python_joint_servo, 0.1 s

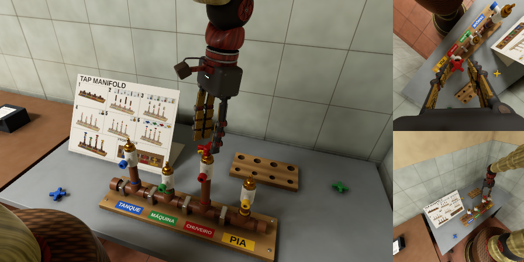R joints 55 -2 29 101 1 57 9, 294 -374 293, -5 9 -99, 91 42 0, 51. Torso joints 263. Base. Camera -177 -322 638, 82 -4 -57, -4 -100 2
arm.servo_j([0.967, -0.030, 0.512, 1.762, 0.017, 0.999, 0.165])
arm.gripper.move(0.051)
torso.move(0.263)
base.move(0.000, 0.000, 0.000)

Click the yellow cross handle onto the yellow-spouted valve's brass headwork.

arm.servo_j([0.926, -0.008, 0.489, 1.720, 0.018, 1.039, 0.175])
arm.gripper.move(0.056)
